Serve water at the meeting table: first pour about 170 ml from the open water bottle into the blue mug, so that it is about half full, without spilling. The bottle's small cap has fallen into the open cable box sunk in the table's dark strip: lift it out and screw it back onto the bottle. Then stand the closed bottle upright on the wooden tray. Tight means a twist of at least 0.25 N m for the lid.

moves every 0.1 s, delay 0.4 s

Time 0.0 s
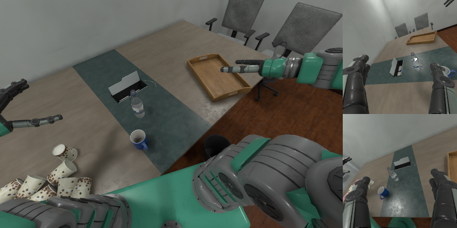C554 R559579354423536553564536568126t500425646i512574647m488574647e601531259 L398585320552523583570544444126t500575645i512426647m488426647e387540212

hold
R497503502501499500500t500506500i500494500m500494500
R493507504501496500500t500512500i500489500m500489500
R487512508502493501500i500489500m500489500
R481517511503490501500t500510499i500490499m500490499
R476522514504487501500t500500501i500499500m500499500
R472525517505485501500t500509502i500492501m500492501
R469526518505484501500t500499500i500498500m500498500
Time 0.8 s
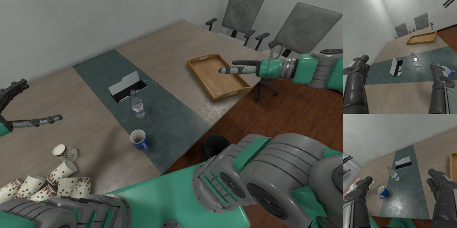C554 R555582356420534549560535572112t500435646i512564647m488564647e605534263 L398585320552523583570544444126t500575645i512426647m488426647e387540212

R469527518505484501500t500501499
R470527518506484501500t500498499e506519561
R470527518506484501500t500510501i500492501m500492501e499515564
R469527518505484501500t500502500i500501500m500501500
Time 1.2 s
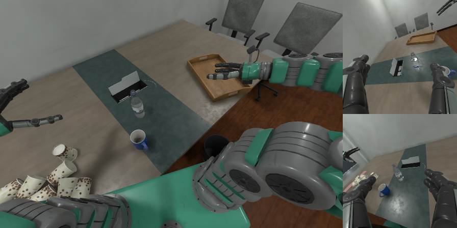C554 R543592363410530532541531586099t500441647i512557647m488557647e614544284 L398585320552523583570544444126t500575645i512426647m488426647e387540212

R468528518505484501500t500500499
R468528519506485501500
R467528519506485501500
R465528518506485501500
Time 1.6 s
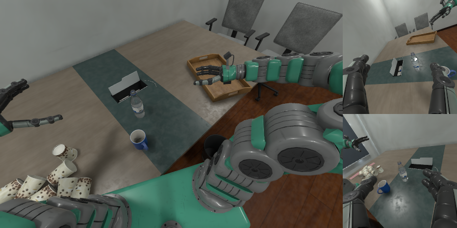C554 R529604371404526510516524596092t500445647i512554647m488554647e615553313 L398585320552523583570544444126t500575645i512426647m488426647e387540212

R464530518505485501500e461515563
R463530518505485500500e453511563
R462531517505485501500e450516557
R462530517505487501500
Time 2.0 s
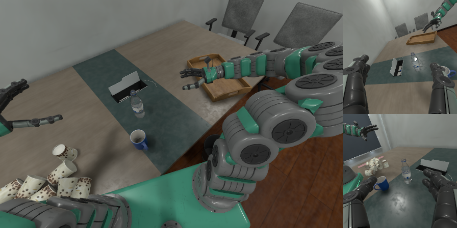C554 R513618379404524485488514598100t500441645i512558647m488558647e605564340 L398585320552523583570544444126t500575645i512426647m488426647e387540212

R460529515505488501500
R460529513504489501500
R461528512504490500500
R465526510503492500500
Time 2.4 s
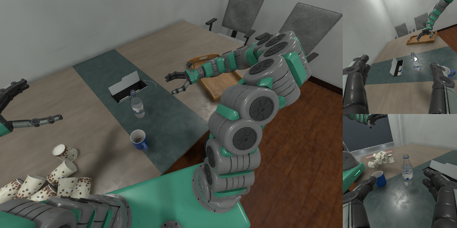C554 R499630386409524467468508594100t500441645i512558647m488558647e584571367 L398585320552523583570544444126t500575645i512426647m488426647e387540212

R471520508503493501500
R478516507502495500500
R486510504501498500500
R493505501501499500500
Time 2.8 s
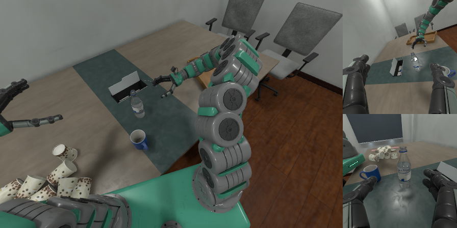C554 R482642390415525453453502588100t500441645i512558647m488558647e560581382 L398585320552523583570544444126t500575645i512426647m488426647e387540212

R498501501
hold
hold
hold
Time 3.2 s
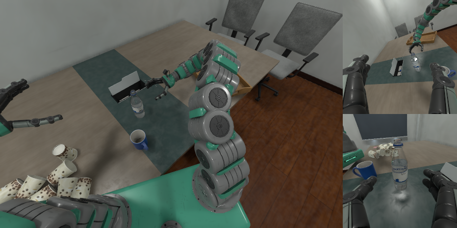C554 R475648392418526449447500585100t500441645i512558647m488558647e550585387 L398585320552523583570544444126t500575645i512426647m488426647e387540212

hold
R495506496t500504500i500498500m500498500
R488513492t500506500i500492500m500492500
R482519488i500490500m500490500
R479523485500501500500t500506500i500490500m500490500
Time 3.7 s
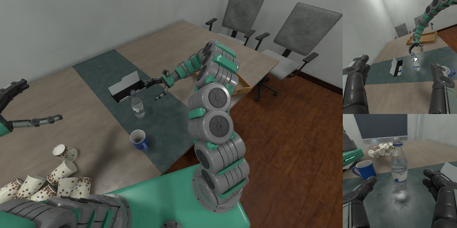C554 R475648392418526449448500585100t500441645i512558647m488558647e550585387 L398585320552523583570544444126t500575645i512426647m488426647e387540212

R477521484t500507500i500496500m500496500
R478517485t500499501
R479514486t500508501i500492500m500492500
R479511486500500500500t500499500i500499500m500499500
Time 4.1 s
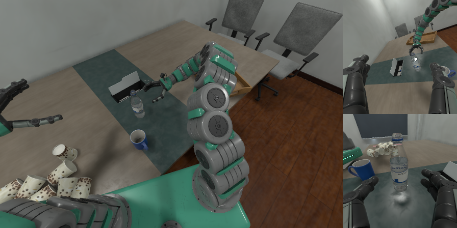C554 R468655387418526450448500585085t500447645i512549647m488549647e545590386 L398585320552523583570544444126t500575645i512426647m488426647e387540212

R481507488t500501500i500499500m500499500
R484505490t500500499
R491503495
Ri500501500m500501500
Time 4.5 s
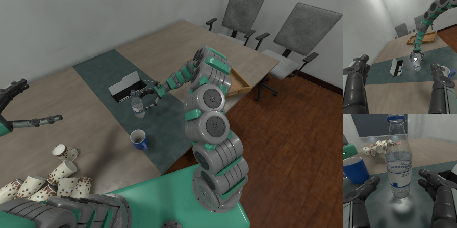C554 R459661382417526450448500585077t500451646i512545647m488545647e539594386 L398585320552523583570544444126t500575645i512426647m488426647e387540212

R500500500
Rt500505500i500496500m500496500
hold
hold
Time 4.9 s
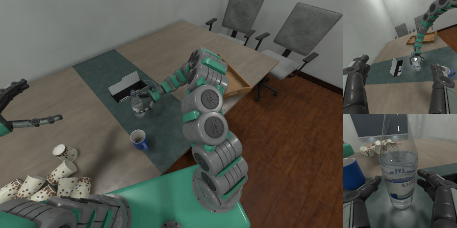C554 R454663378417526450448500586077t500452645i512546647m488546647e536594385 L398585320552523583570544444126t500575645i512426647m488426647e387540212

Rt500505500i500495500m500495500
Rt500505500i500495500m500495500
Ri500495500m500495500
Rt500505500i500495500m500495500
Rt500505500i500499500m500495500
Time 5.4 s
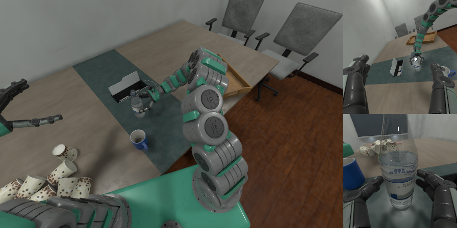C554 R454663378417526450448500586066t500458645i512541647m488541647e536594385 L398585320552523583570544444126t500575645i512426647m488426647e387540212

Ri500497499m500497499
Rt500514497i500489498m500489498
Rt500524494i500481496m500481496
Rt500526493i500479496m500479496
Rt500527492i500478495m500478495
Ri500478495m500478495
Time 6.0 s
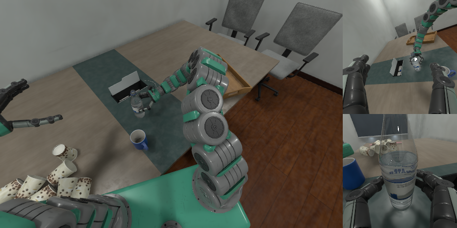C554 R454663378417526450448500586059t500462646i512538647m488538647e536594385 L398585320552523583570544444126t500575645i512426647m488426647e387540212

hold
hold
R499491500
R497482498501500501500
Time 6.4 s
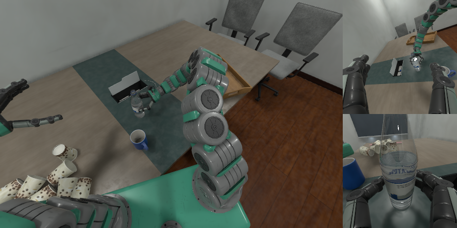C554 R453663378417526450448500586054t500465645i512536646m488536646e536594385 L398585320552523583570544444126t500575645i512426647m488426647e387540212

R489483491505498504500
R481488485509497506500
R477494481510497507500
R476498481511497508500
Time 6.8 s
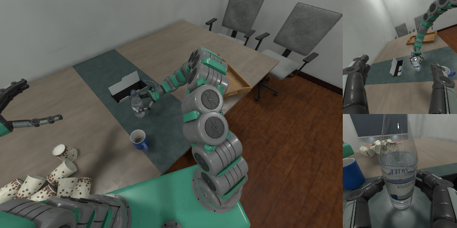C554 R453661378417526450448500586054t500465645i512536646m488536646e536591384 L398585320552523583570544444126t500575645i512426647m488426647e387540212

R477499481512497508500
R480499482512497508500
R485501484512497508500
R489501485512498509500
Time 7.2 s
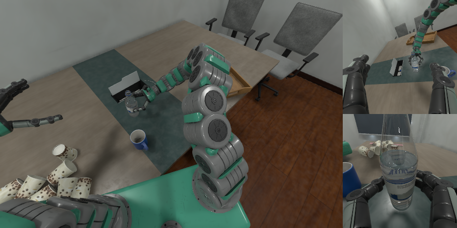C554 R445657371417525450445484582054t500465645i512536646m488536646e532590380 L398585320552523583570544444126t500575645i512426647m488426647e387540212

R493502487511499509500e502506496
R498504490511499508500e503505499
R502505493512500508500e507505500
R504505493512500509500e509507500
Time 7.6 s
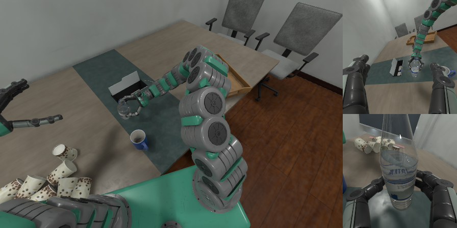C554 R436657364416524451445462575054t500465645i512535646m488535646e529592377 L398585320552523583570544444126t500575645i512426647m488426647e387540212

R506505493511500508500e510508499
R505504495509500507500e509507499
R504502497507500505500e505504501
R503502498505499503500e502502501
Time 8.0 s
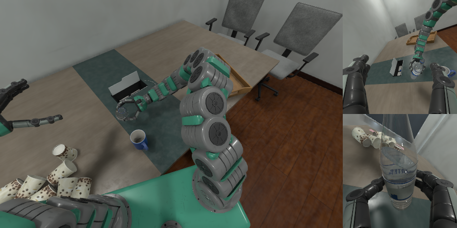C554 R436659359413520454452440564054t500465645i512535646m488535646e532594376 L398585320552523583570544444126t500575645i512426647m488426647e387540212

R501500499e500501501
R500499499e499500501
Re500500501
hold
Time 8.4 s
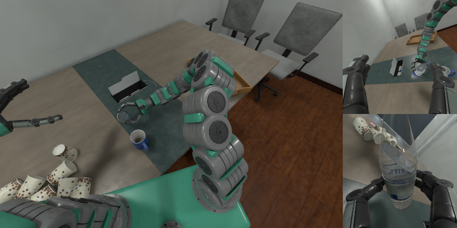C554 R437661357412518456457430557054t500465645i512535646m488535646e535597376 L398585320552523583570544444126t500575645i512426647m488426647e387540212

R500500500501500501500
R501501500503500503500
R502503499506500505500e503506501
R503506496511500508500e505508501
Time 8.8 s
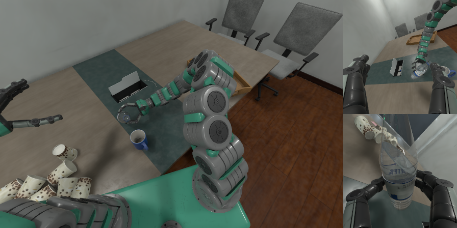C554 R437661357412518456457429556054t500465645i512535646m488535646e534597376 L398585320552523583570544444126t500575645i512426647m488426647e387540212

R504506494513500510500e508512500
R504504496514500510500e508511500
R503501498514500510500e506509501
R502497499513500510500e503506502
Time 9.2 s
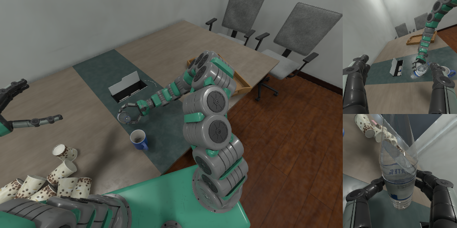C554 R438662357411516458462423551054t500465645i512535646m488535646e536600376 L398585320552523583570544444126t500575645i512426647m488426647e387540212

R500495501512500509500e502504500
R499495502510500508500e502504499
R499495501508500506500e500502501
R499496501507500505500e498500502
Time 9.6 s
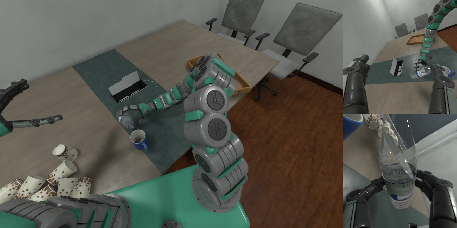C554 R439663355409511461475409533054t500464645i512535646m488535646e539604376 L398585320552523583570544444126t500575645i512426647m488426647e387540212

R499496501506500505500e498500502
R500496501505500504500e500501501
R500496500504500504500e501501499
R499495500504500503500
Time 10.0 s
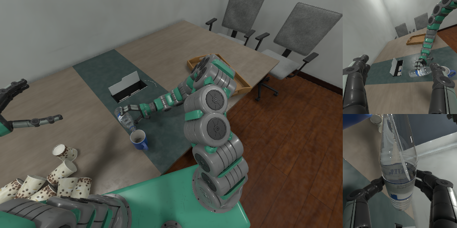C554 R439661355408506462485403520054t500464645i512535646m488535646e539605376 L398585320552523583570544444126t500575645i512426647m488426647e387540212

R500495500504500503500
R500495500
R500496500502500502500
hold
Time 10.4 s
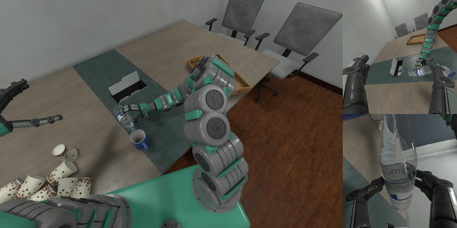C554 R439660356407504462491401512054t500464645i512535646m488535646e539605376 L398585320552523583570544444126t500575645i512426647m488426647e387540212

R500499500501500501500
R500498500
R500498500501500501500
R500498500
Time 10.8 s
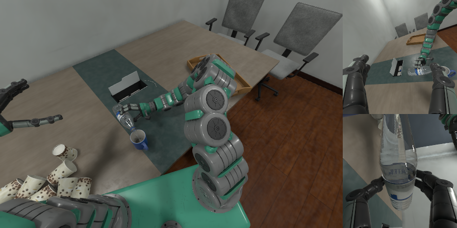C554 R439658356407502463494400508054t500464645i512535646m488535646e540605376 L398585320552523583570544444126t500575645i512426647m488426647e387540212

R500498500501500500500
R500498500501500500500
R500499500501500501500
R500499500501500501500
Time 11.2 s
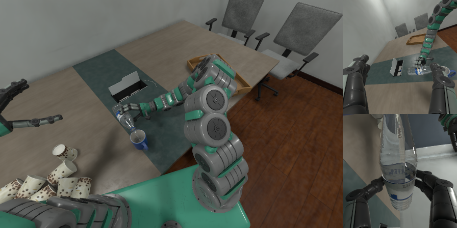C554 R439657356407502463496400507054t500464645i512535646m488535646e540605376 L398585320552523583570544444126t500575645i512426647m488426647e387540212

R500498500501500501500
hold
R500498500
R500498500501500501500
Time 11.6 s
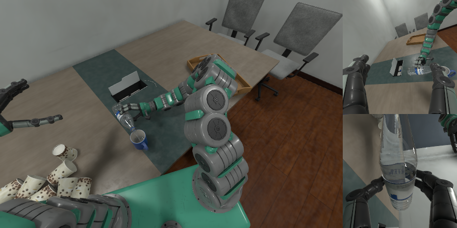C554 R439657356407502463496400505054t500464645i512535646m488535646e540605375 L398585320552523583570544444126t500575645i512426647m488426647e387540212

hold
R500499500
R500499500501500500500
R500499500
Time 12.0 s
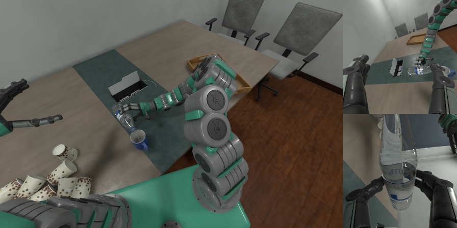C554 R439656356407501463497400504054t500464645i512535646m488535646e540604375 L398585320552523583570544444126t500575645i512426647m488426647e387540212

hold
hold
hold
R500499500501500501500
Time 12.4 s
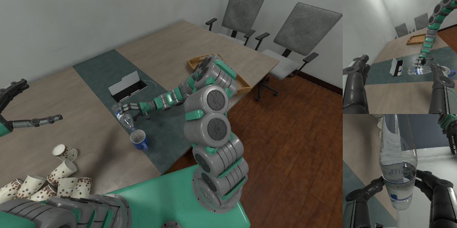C554 R438656356407501463498400503054t500464645i512535646m488535646e540604375 L398585320552523583570544444126t500575645i512426647m488426647e387540212

R500498499
R500497499501500501500
R500497500501500501500
R500498500501500501500
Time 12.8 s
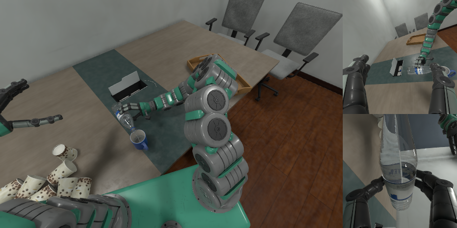C554 R439656356407501463498400503054t500464645i512535646m488535646e540604375 L398585320552523583570544444126t500575645i512426647m488426647e387540212

R501498500502500502500e498498503
R501498500
R500498500501500501500
hold
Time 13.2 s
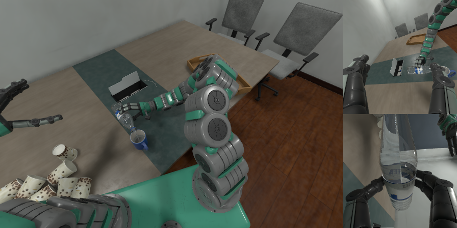C554 R438655356407500463499400501054t500464645i512535646m488535646e541604375 L398585320552523583570544444126t500575645i512426647m488426647e387540212

hold
R500503500498500498500
R500507500495500496500
R500510500492500494500
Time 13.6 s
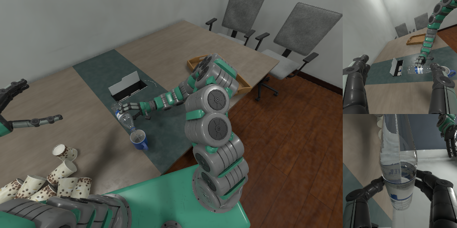C554 R439654356407499463502400499054t500464645i512535646m488535646e541604376 L398585320552523583570544444126t500575645i512426647m488426647e387540212

R500513500489500492500
R500512500487500490500
R501510499487500489500
R501508498486500489500
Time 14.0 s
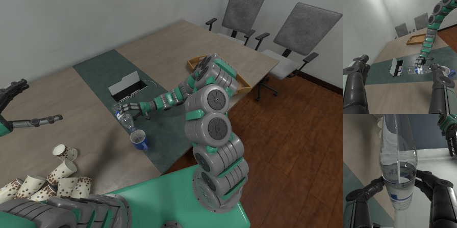C554 R439657356407502463496400506054t500464645i512535646m488535646e539604376 L398585320552523583570544444126t500575645i512426647m488426647e387540212

R501506498486500489500
R500504499486500489500
R499502501487500490500
R499501501492500494500
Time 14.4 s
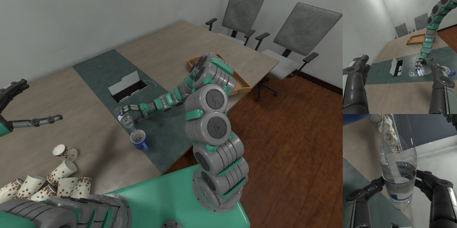C554 R439662355408508462481406526054t500464645i512535646m488535646e537603378 L398585320552523583570544444126t500575645i512426647m488426647e387540212

R500500501
hold
hold
hold
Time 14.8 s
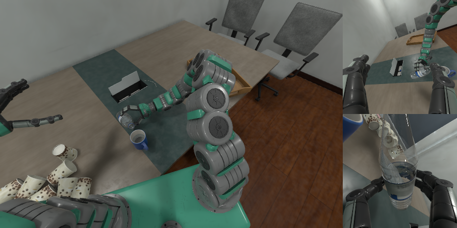C554 R439664355409513460469415542054t500464645i512535646m488535646e534599379 L398585320552523583570544444126t500575645i512426647m488426647e387540212

hold
hold
hold
hold
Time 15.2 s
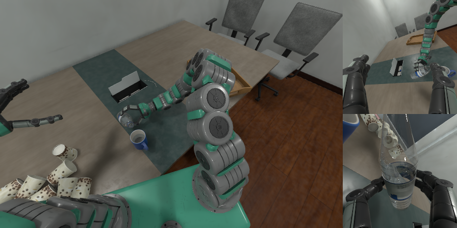C554 R439664355409514460468415543054t500464645i512535646m488535646e534599379 L398585320552523583570544444126t500575645i512426647m488426647e387540212

hold
hold
hold
R499498501498500498500 L501504506499501503500t500494500i500506500m500506500
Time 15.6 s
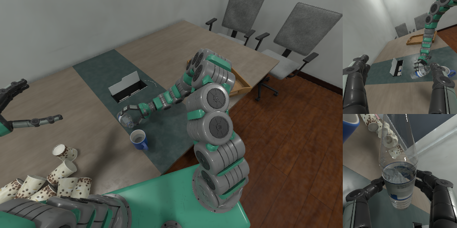C554 R439664355409514460468415543054t500464645i512535646m488535646e534599379 L398585320552523583570544444126t500575645i512426647m488426647e387540212

R497497503495500496500 L503509513498502508500t500489500i500511500m500511500
R496496505492500494500 L506515521496503512500t500488500i500512500m500512500
R495495507490500493500 L508520528495504516500t500490500i500511500m500511500
R494494508488500491500 L509524535494505520500t500493500i500511500m500511500
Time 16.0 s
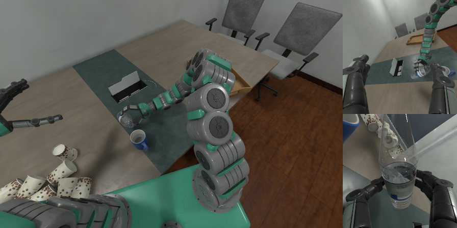C554 R439664355410514460467416544054t500464645i512535646m488535646e533599379 L398586321552524582569544443126t500574646i512427647m488427647e387540213

R494494509487500490500 L511526538493505523500t500494500i500511500m500511500
R495494510487500490500 L512528540493505524500t500495500i500511500m500511500
R496494511487501490500 L512529540493505524500t500494500i500511500m500511500
R500495514486503491500 L512529540493505524500t500493500i500511500m500511500
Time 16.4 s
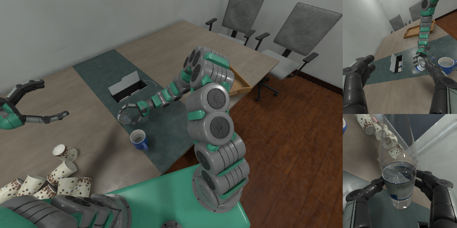C554 R437662358412518457458428556054t500464645i512535646m488535646e528593380 L402595333550542576553554435102t500560646i512442647m488442647e385535228

R505495518486504491500 L513529540494505524500t500492500i500511500m500511500
R512496523487506492500 L512528540494506523500t500491500i500512500m500512500
R519497527488508494500 L511528540493506522500t500491500i500505500m500505500
R525499530489509495500 L512529540493506521500t500491500i500505500m500505500
